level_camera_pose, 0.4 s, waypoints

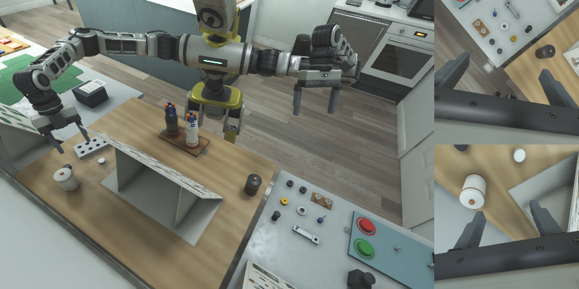R -432 544 447, 21 95 -23, 75 -1 66, 70. L 336 400 510, 7 88 -47, -99 0 -16, 110. Base. Camera 704, 5 75 66, 100 -7 0
R392636362521595477575499566070 L584600377507588453401500484110 B500500500

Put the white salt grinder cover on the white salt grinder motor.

R381646345506594467598500520070
